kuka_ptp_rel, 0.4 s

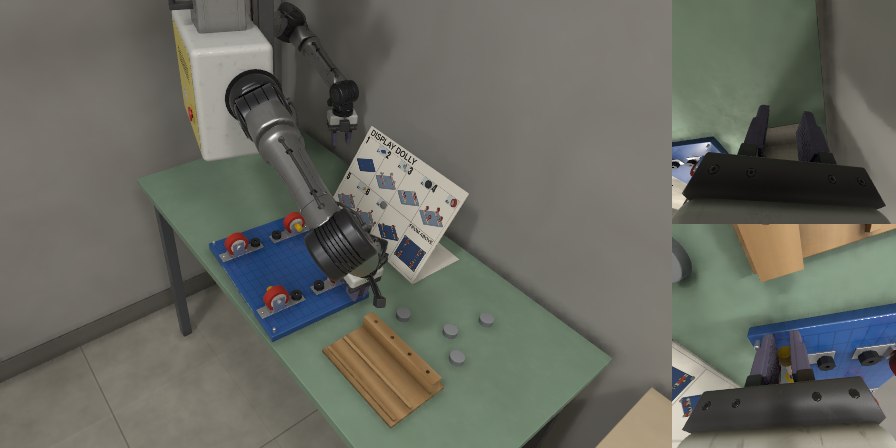R joints 22 82 -77 122 57 -46 126, 231 -389 62, -4 16 -99, -98 -21 0, 17. L joints 80 46 -113 115 70 -66 -26, 420 210 149, 0 0 -100, 98 -17 0, 36. Torso joints 484. Base. Camera -208 -1216 1052, 31 71 -63, 93 -36 6

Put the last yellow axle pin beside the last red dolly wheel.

R: PTP_REL {A1 -0.29, A2 -0.70, A3 0.08, A4 1.31, A5 -3.86, A6 -2.04, A7 3.62}
R: GRIP(8.1)
